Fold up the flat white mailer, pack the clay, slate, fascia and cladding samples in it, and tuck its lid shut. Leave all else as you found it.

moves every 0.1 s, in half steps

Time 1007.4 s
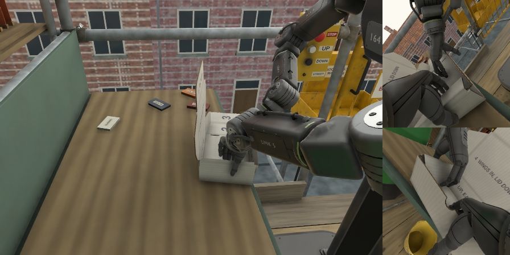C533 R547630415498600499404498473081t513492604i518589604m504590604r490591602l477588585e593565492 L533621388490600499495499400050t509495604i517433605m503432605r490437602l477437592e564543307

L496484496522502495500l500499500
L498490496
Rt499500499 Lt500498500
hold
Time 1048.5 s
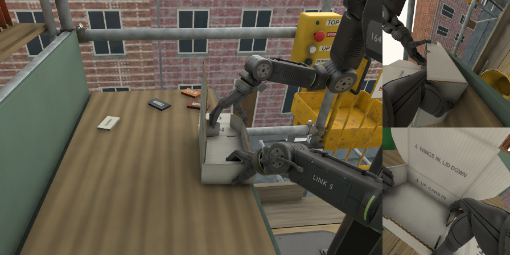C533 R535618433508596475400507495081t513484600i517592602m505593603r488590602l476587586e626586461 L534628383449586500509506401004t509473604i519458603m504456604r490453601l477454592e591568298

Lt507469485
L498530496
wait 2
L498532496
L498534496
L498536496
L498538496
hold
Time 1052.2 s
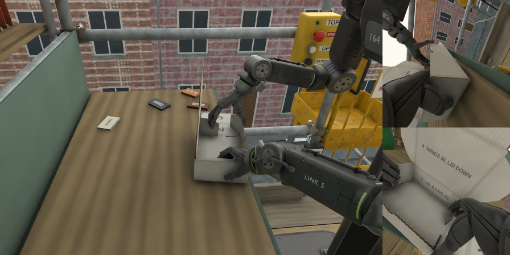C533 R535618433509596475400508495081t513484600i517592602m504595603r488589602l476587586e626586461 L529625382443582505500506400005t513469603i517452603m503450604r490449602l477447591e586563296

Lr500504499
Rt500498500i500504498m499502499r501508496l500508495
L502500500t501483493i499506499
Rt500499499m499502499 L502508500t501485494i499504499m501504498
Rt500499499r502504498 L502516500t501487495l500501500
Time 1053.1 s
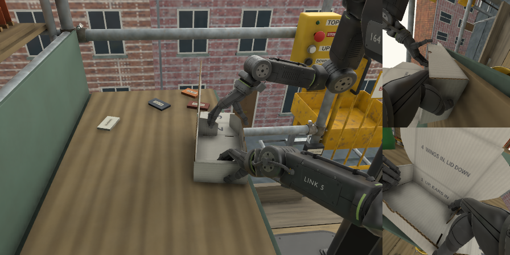C533 R535618433509596475400508495081t512482599i517596600m505599601r488596598l476594581e626586461 L529627382443582505501507400006t512469603i517452604m503451604r489449602l477448592e586564297

L500498500t502489496
Rr504504498 Lr500503499
Rm496498501r505504498 Lt501489496
hold
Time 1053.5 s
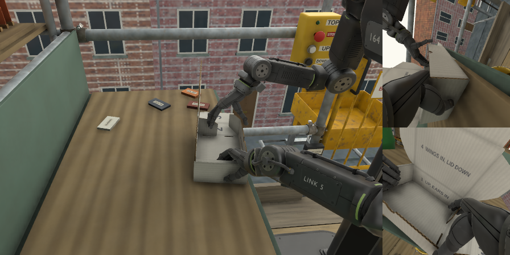C533 R535618433509596475400508495081t512482599i517596600m505598600r488597598l476594581e626586461 L529626382443582505501507400006t513469603i517452604m503450604r489449602l477448592e587564297

Rm496497501 L502512498t501490497
R504498500 L502528494502500502500i500502500
Rr506504498 L504532494
Rm495496502 Li500502499m501502499r501502499
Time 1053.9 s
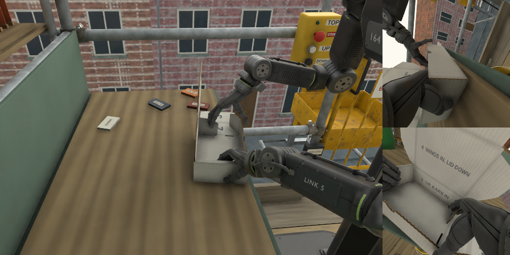C533 R535618433509596475400508495081t512482599i517596600m505598600r488597598l476594581e626586461 L529627382443582506501507400006t512470603i517452604m503451604r489450602l477448592e587564297

L502530492
Rr507504497 L500528492
L500528492500500506500
Rm494496501 Lr500501500
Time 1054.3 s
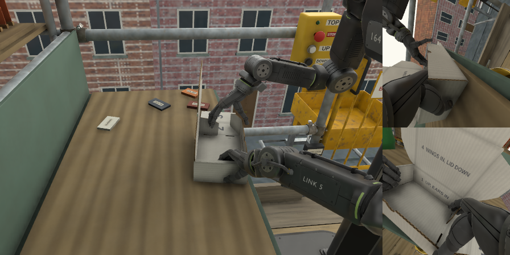C533 R535618433509596475400508495081t512482599i517596600m505598601r488597598l476594581e626586461 L529627382445583505501507400006t510469603i517452604m504451604r490449602l477448592e586563297

Rr508505497
Rm494495501 Lm500502500
Lr500502499
Rr509505498
hold
Rr509506497
R496500496m493496501r510506497
hold
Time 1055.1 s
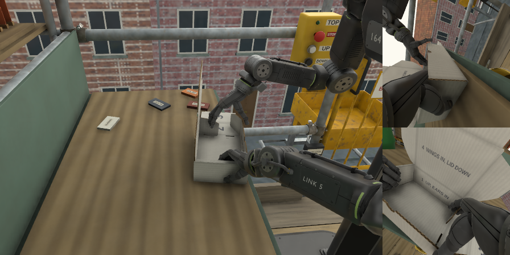C533 R535618433509597475400508495081t512482599i517596600m504597601r488597599l476594581e626586461 L529627382445584505502507400006t510469603i517452604m504450605r489449602l477448592e586563297

hold
R498500498
Rr511507496
Rt500504502i500496502m496495503r505500500l500497502 L500526494t503494498m500501499r500501500
Rm498499501r502498501 L500522496t501498500i500501500m500501500r500501500
Rt500509503i500494502m499497501r502497501 L500518500t500501500i500499500m500499500r500499500l500499500
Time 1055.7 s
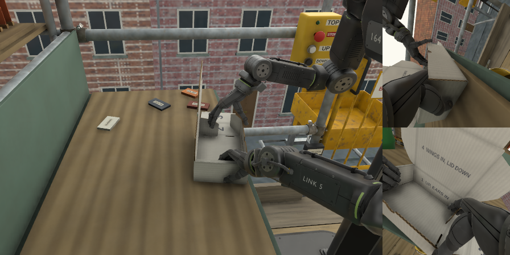C533 R535618433509597475400508495081t512483600i517594601m504597602r488596599l476593582e626586461 L529627382445584505502507400006t510470603i517452604m504450605r489449602l477448592e586563297

Rt500515504i500492503m499494501r502498501 L500514502t500501500i500498500m500498500r500498500l500498500
Rt500510503i500494502m499496501r502494503l500495503 L500512502t500501500i500497500m500498500l500497500
Rt500511502i500495501m499496501 Li500499500m500498500r500498500l500498500
R500500500t501508502i500498501r502494502 L498512502i500501500
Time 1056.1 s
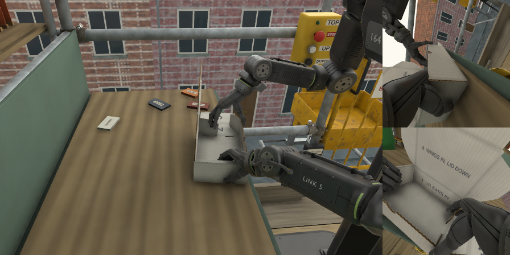C533 R535618432509596475400508495081t512492603i517586604m505594602r488592602l476588585e626586461 L529627383445583505501507400012t509473604i517449604m504448605r489447602l477445592e586564298

Rt501506502i500498501m499496502r502494501l501497502 L494512502t501499499i500502500
Rt501502501i500500501 L488512502t501498499
Rt501500501i500501500m499498502 L484512501
Rt501499501i500502500 L480512501t500497499
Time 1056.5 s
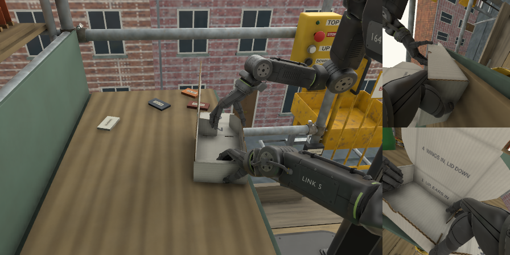C533 R535618432509596475400508495081t511492603i517585605m505592604r489587602l477585587e626586461 L528627383444583506501507400012t510474604i517451604m504448605r489446602l477445592e586564298

Rt501499500i500502499r501498500 L478512501
Rt501500500 L478512499t499496499
Ri500501500 L482512497t499495499
Rt501502501i500502500m499500500 Lt499494499
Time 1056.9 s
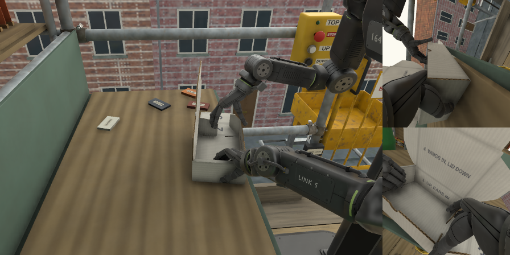C533 R535618433509596475400508495081t512487602i517587605m505592605r489586602l477585587e626586461 L526627383443582505501507400012t510474604i517451604m504448605r489446602l477445592e585564299

L490512498
hold
Rt500501500 Lt499494498
Lt502498500i501496502r500501500l500501500
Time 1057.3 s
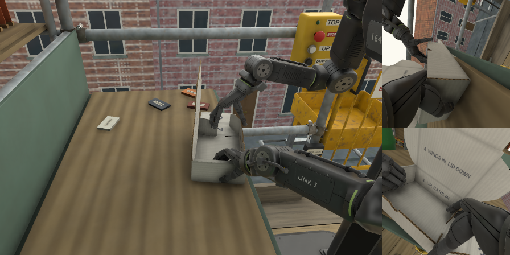C533 R535618433509596475400508495081t513489603i517588605m504592604r489585602l477585587e626586461 L526627383443582505501507400012t510474604i517451604m504448605r489446602l477445592e584564299

L492510498t502500501i501500502m500504501r500505500l500505500
Rt500499499i500503498m499501499r501508498l500504498 L494506496500502498500t502501500
Rt500498499i500505498l499506496 L496504494502504496500i500505500m500505500r500505500l500505500
Ri500504498m499498500r501503499l500504497 L498500492502504494500t501500500i500506500m500506500r500505500l500505500
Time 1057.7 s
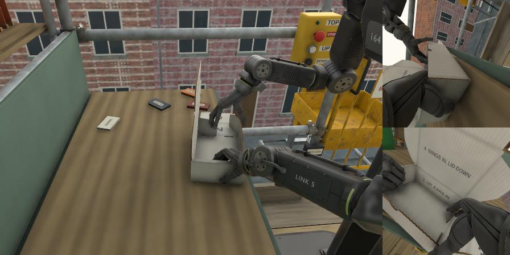C533 R535618433509596475400508495081t513488602i517588604m505593604r489589601l477589585e626586461 L526627383444583506501507400011t512475604i518451606m504452606r489451602l477450592e583563299

Rm498499500r501504499 L500498492502504496500i500506500m500506500r500505500l500505500
Rt500498499i501504498m498500500r501505499l500501499 L500498494i500505499r500501500l500503500
Rl500501499 Lt501493498i499503498m500500498r500502499l501501500
Rm497500500r502505498 Lt502486496i499504497m500500498r501503499l501501500
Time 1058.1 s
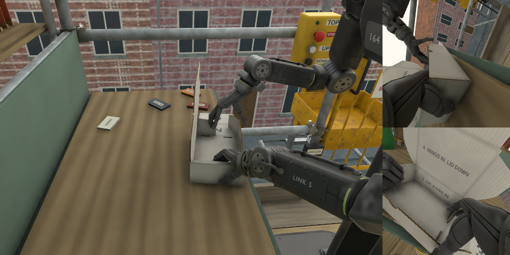C533 R535618433509596475400508495081t513486601i518590604m505594603r488593601l478587586e626586461 L525627382446584507499508400007t512476604i518457605m504455605r489454602l477453592e582560298

Lt502481494i499506497m500502498
Ri500503498r503504498 L502502500t502483495
L502506500m500503499l500502499
R504500500m497499500 L502512498r500503498
Rr504503499 L500518498
Rm496498501 L500524496t503483494
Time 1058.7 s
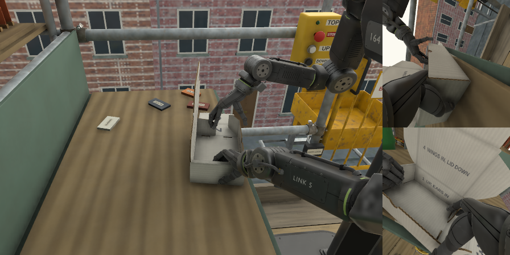C533 R535618433509596475400508495081t513486601i518589604m504595603r488595600l478586587e626586461 L525627382446584507499508400005t511474604i517458604m504456605r489455602l476454592e582560298

Rm496497501 L500528496r500502499l501501500
Rr505501499 L498530494i500506498m500503499
Rm496496501 L498530494500500500500
Rm496495501r505500500 Lt504483495
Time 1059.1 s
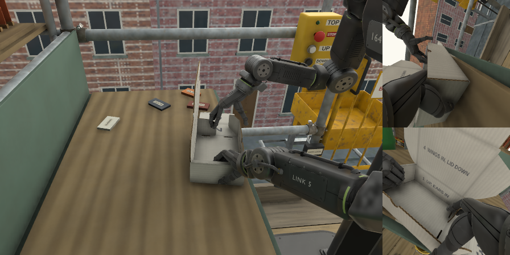C533 R536618433509596475400508495081t513486601i518589604m504595603r488595600l478587586e626586461 L526628382447585506500507400005t510474604i518458605m503456605r489455602l476453592e581560299

Rr506500500
hold
Rm495495502r506499500
hold
Rr507499500 L496530494t505485496r501501500
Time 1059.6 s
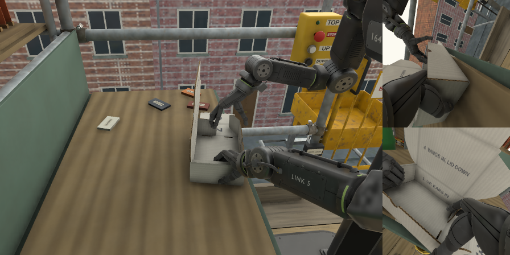C533 R536618433509596475400508495081t513485601i518590604m504594603r488594600l478587586e626586461 L526628382448585506500507400005t509474604i518458605m503456605r489455602l476453592e580560299

Lt505486496i499505497
L496534492i499505498m500502499
Lt505487497
Rr508500499 L496536492i500504498
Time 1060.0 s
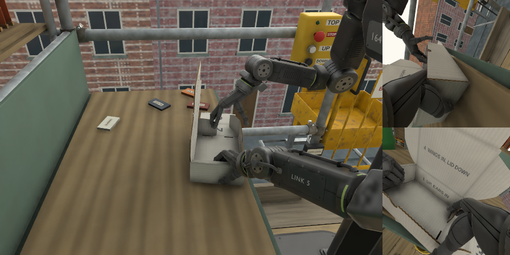C533 R536618433509596475400508495081t513485601i518590604m504593604r488594600l477587586e626586461 L526628382448585506500507400005t509474604i517458605m503456605r490454602l476453592e580559299

hold
hold
L498524494
Rm494496500r508500499 L498514496502500504500
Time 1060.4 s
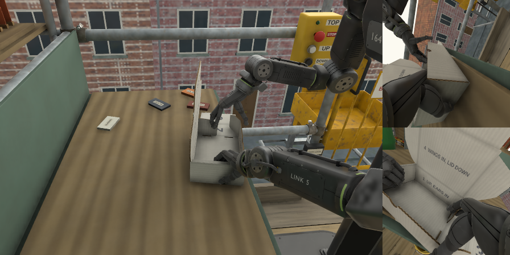C533 R536618433509597475400508495081t513485601i518590604m504592604r489593600l477588586e626586461 L526628382449586506500507400005t509474604i518458604m503456605r490454602l476453592e580559299

L500504498502500502500
Rm494497500r509501499 L502496498
Rm494499500 L502494498508500502500
L502494498516500503500
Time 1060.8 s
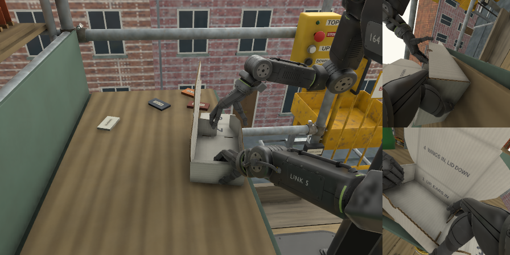C533 R535618433509597475400508495081t513485601i518590604m504590604r489592600l477588586e627586461 L526628382449586506500507400005t510474604i518457604m503455605r490454602l477453592e580559299

Rm494500500 L502494498520500501500
Rm493501500r509502499 L502494498522500501500t503487497i499504499
Rr509502499 L502500498t503487496l499502499
Rr510502499 L502506496i499502499m500501499
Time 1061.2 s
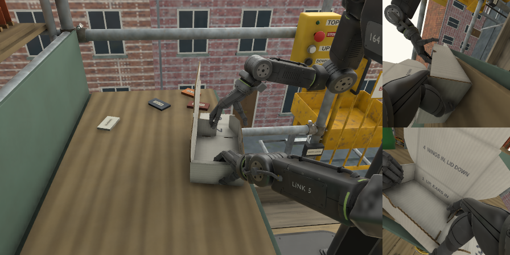C533 R535618433509597475400508495081t513485601i518590604m504593604r489593600l477588586e627586461 L526627382449585515500517401006t510476605i517459604m503456605r490454602l477452592e580558297

Rr510502499 L502512496
Rm493499499 L500516496
L500522496t503486496
L500526494t503486496
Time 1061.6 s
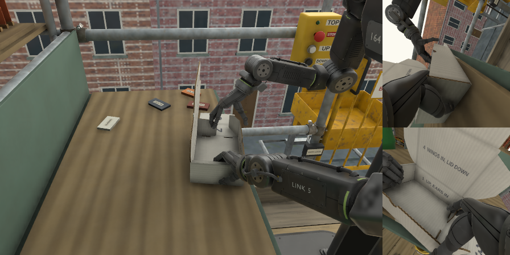C533 R535618433509597475400508495081t513485601i518591604m504593603r489594601l477588586e627586461 L526628382450585515501518402006t509476604i517459604m503456604r490454602l477452592e580558297

Rm492499500 L498530494t504486496i500503499m500502499l500502500
L498534492504502502500
Rr511500499
L498534492l500503499
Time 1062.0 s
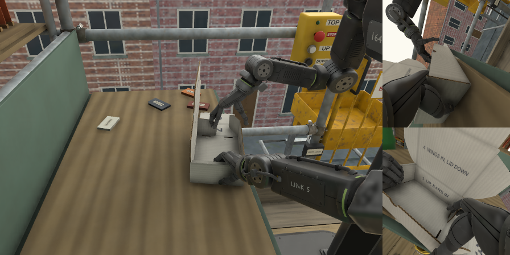C533 R536618433508597475400507495081t513485601i518591603m504594603r489595600l477588586e626586461 L526628382451586515501518402006t508476604i517459604m503457604r490454602l476452592e579557298

hold
R496502498r511499499 L496534492
Ri500502499m492497501
Rm491497501
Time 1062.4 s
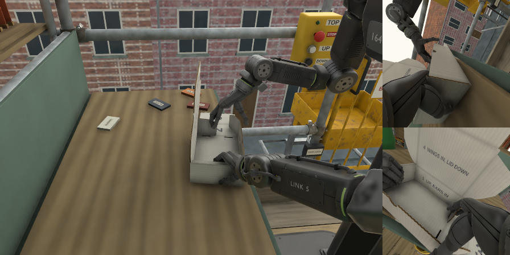C533 R536618433508597476400507495081t513486601i518591604m504594603r489595600l477588586e626586461 L526628382452586515501518402006t508476604i517460604m503457604r490454602l476453592e578556298

R496502498504500498500r511498499 Lt506484496i500503499r500502499
R496502498516500497500r512498499 Lt506483495i500504498
R496504498528500495500m491496500
R496504498534502495500
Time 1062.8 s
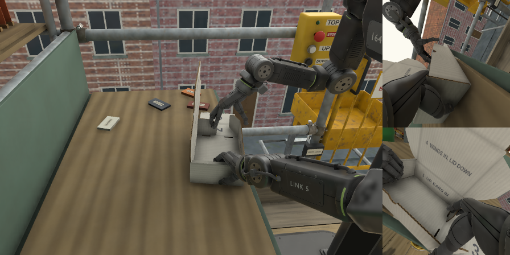C533 R536618433510599486401509496081t513486601i518591604m503594603r490594600l477588586e625586461 L526628382452586515501518402005t508476604i518460604m503457604r490455602l476452592e578556298

R498490496530502497500
R500464496e475494531
R500440492508498500500e443460620
R502430492502496500500r509498500e408420682
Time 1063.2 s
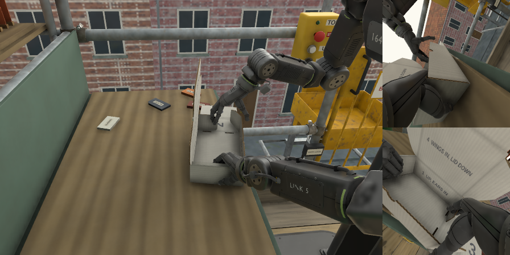C533 R536612432509600497400509497081t513486601i518591604m503593603r490594600l477588586e621585465 L526628382452586516500519402005t508474604i518458604m503456604r490454602l476453592e578556298

R501438484502484504500e395402676
R495454468502470510500m492498500e407414622
R486466445501454516500e429446561 Ll501501500
R479472429501444520500
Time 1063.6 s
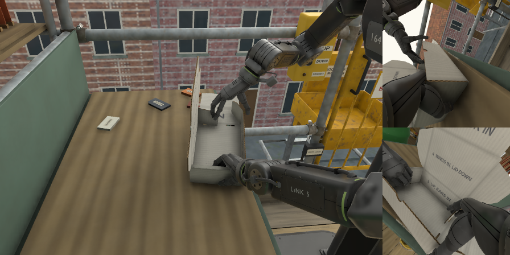C533 R535605426504600501402504480081t513486601i518591603m502593604r490589602l477588586e605572488 L526628381450585520499522402005t509474603i517458604m503456604r490455602l477455592e578555297

R473476425501438524500m493499500
R473480423501436526500r510505497
R471484425503436526500m501497501r503506498
R471486423503436524500r498506498 L498530500
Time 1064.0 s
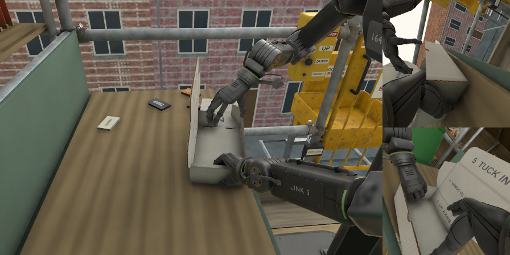C533 R531601415491600502414493450081t513485601i518591603m500597603r496587602l477588586e597571487 L526628382450585518500520402005t508475604i517459603m503456604r490455602l477455592e578556297

R469486425505438522500i500502499m502497501r496506499
R471488429503440522500m502496501
R476490445503454518500r498504499
R485494465502472512500m501499500r498502499
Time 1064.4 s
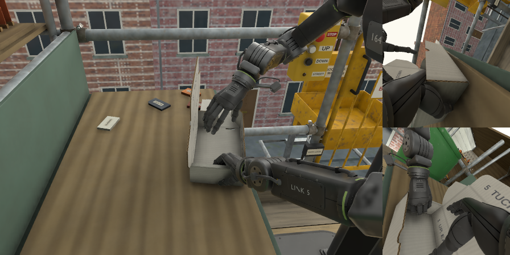C533 R526599403479598500436486424081t513485601i518591604m503593604r491593601l477588586e589570484 L526628382450585517500519402005t508475604i517459603m503456604r490455602l477455592e579557297

hold
hold
R496502500498498500500
hold
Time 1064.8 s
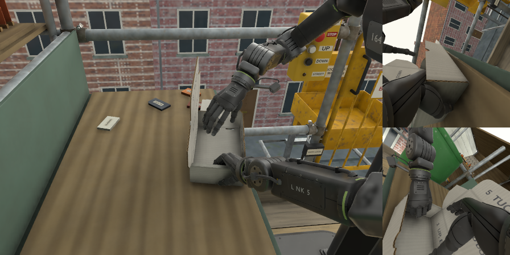C533 R526599401476597498441484421081t513485601i518591604m503593603r490594600l477588586e587569483 L526628382450585517500519402005t508475604i517459603m503456604r490455602l477455592e579557297

hold
R498502502
Rt500501501i500504498l499503498
Rt514510503i501508496m500502500
Rt539532500i502517490m500512497r499505498
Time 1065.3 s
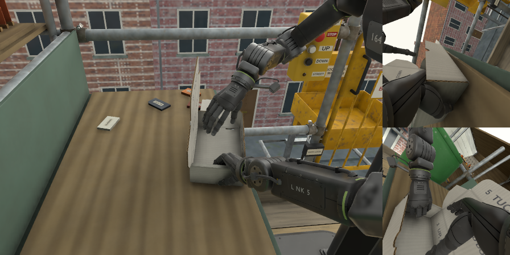C533 R526599401476597498441484421081t521491603i518594602m503595603r490594600l477589585e588569484 L526628382450585517500519402005t508475604i517459603m503456604r490455602l477455592e579557297

Rt550558485i503522486m500522493r498513494l495508494
Rt533575468i504524480m501525488r497521488l493510492
Rt498572462i503514488m501519489r496521485l491511489
Rm500512491l493510489
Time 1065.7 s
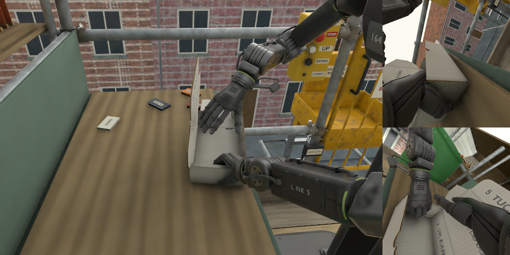C533 R526599401476597498441484421034t561573570i522617586m504623591r486617586l469598578e588569484 L526628382450585517500519402005t508475604i517459603m503456604r490455602l477455592e579557297

Rt482523487i501503497r499505495l497504496
Rt492505498i497494506m500497502r500499501l499502498
Rt496490507i492469520m499462517r501482512l500494505
Rt491476511i492441523m500424504r503439513l504465514
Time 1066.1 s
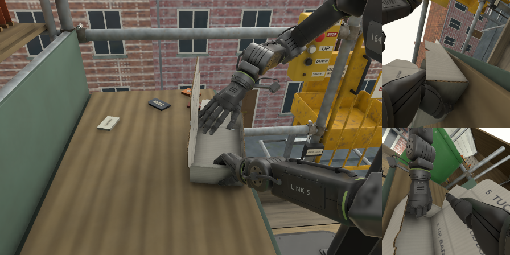C533 R526599401476597498441484421009t547580569i516600599m503602602r486608593l468597579e588569484 L526628382450585517500519402005t508475604i517459603m503456604r490455602l477455592e579557297

Rt482466507i496433512m502422472r506420483l511438498
Rt474464497i499456502m502453460r505438461l512442472
Rt480475494m502485471r503475461l503468463
Rt487485495i500494499r501496481l503493477
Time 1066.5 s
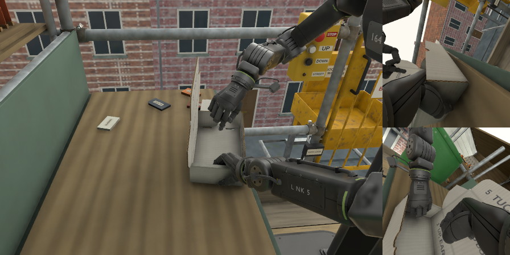C533 R526599401476597498441484421000t522542569i513546606m505538566r491534560l479532555e588569484 L526628382450585517500519402005t508475604i517459603m503456604r490455602l477455592e579557297

Rt494494498m500499496r500500493l503500492
Rt498497499l502500497
Rt499498499i501496499 L500524498
L500520500500500502500
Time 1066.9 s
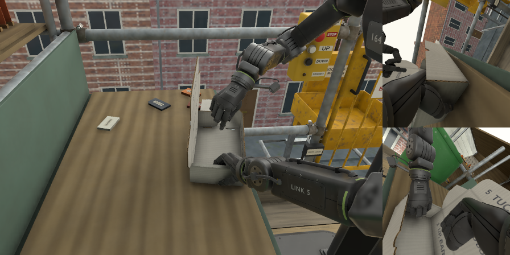C533 R526599401476597498441484421000t518538568i514543605m505537563r491534556l481532550e588569484 L526628382450585517500519402005t508475604i517459603m503456604r490455602l477455592e579557297

L502514500
L502510500500500500500
L504510502494500502500
L504510502488500502500
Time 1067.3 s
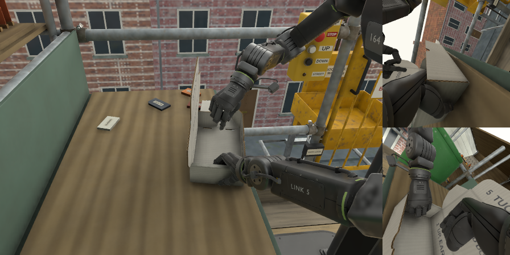C533 R525599401477597498441484421000t518537567i515540605m505537563r491534556l481532550e588569484 L526628382451586515500518402005t508475604i518459604m503456604r490455602l477455592e579557297

L504510504482500503500
L502510504480500503500
L502512504480500503500
L502512502482500503500
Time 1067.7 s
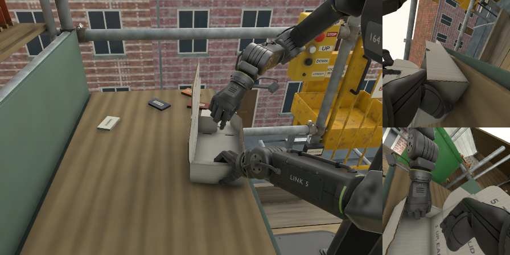C533 R525599401476597498441484421000t518537567i515540605m505537563r491534556l481532550e588569484 L526629382450586505500506400005t508475604i518459604m503456604r490455602l477455592e580559299

L502510502486500501500
L502510500492500502500
hold
hold
hold
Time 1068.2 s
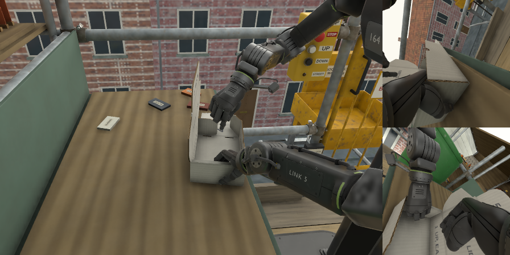C533 R525599401477597498441484421000t518537567i515540605m505537563r491534556l481532550e588569484 L526629382449586501500501400005t508475604i518458604m503456604r490455602l477455592e580560300

hold
R491506476502486502500
R480512453504470506500
R469518431506458508500
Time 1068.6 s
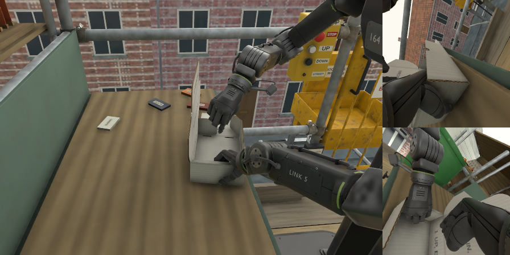C533 R523600397475597497449484415000t518537567i515540605m505537563r491534556l481532550e585569482 L526629382449586501500501400005t508475604i518458604m503456604r490455602l477455592e580560300

R465520423506452510500
R469524427504458510500
R474530441504466508500
R482534457502478504500
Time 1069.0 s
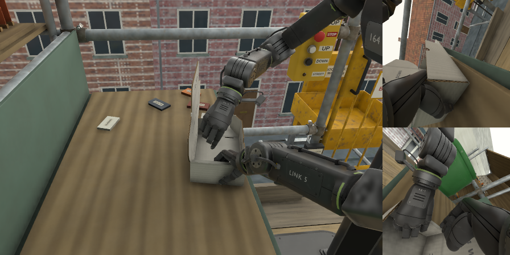C533 R518604385471596494470485406000t518537567i515540605m505537563r491534556l481532550e576569474 L526629382449586501500501400005t508475604i518458604m503456604r490455602l477455592e580560300

R487536473
R495526486
R498514494
hold
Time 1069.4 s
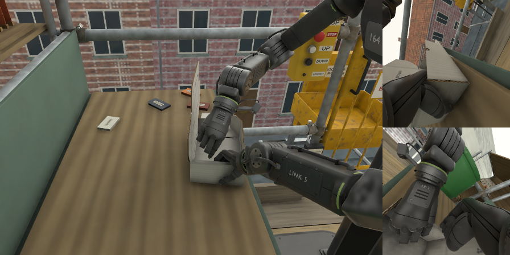C533 R517608383471596493474485405000t518537567i515540605m505537563r491534556l481532550e574569471 L526629382449586501500501400005t508475604i518458604m503456604r490455602l477455592e580560300

hold
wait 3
R504500502
hold
hold
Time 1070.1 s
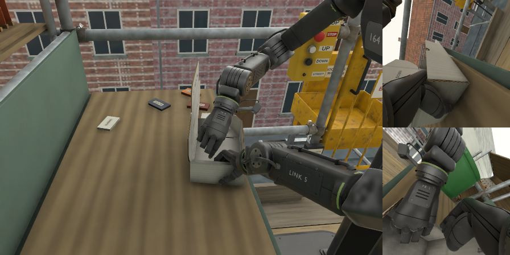C533 R517609383471596493474485405000t518537567i515540605m505537563r491534556l481532550e574569471 L526629382449586501500501400005t508475604i518458604m503456604r490455602l477455592e580560300

hold
hold
R500508502
R500514502
R502518502
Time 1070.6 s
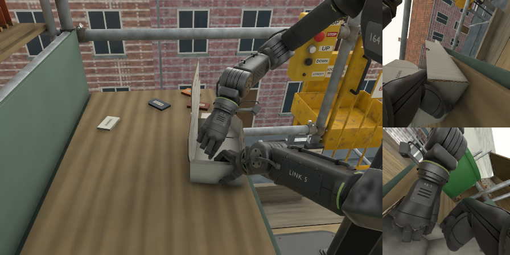C533 R517610383471596493474485405000t518537567i515540605m505537563r491534556l481532550e575569471 L526629382449586501500501400005t508475604i518458604m503456604r490455602l477455592e580560300

R502516500
R502514500
R500514500
R500518500
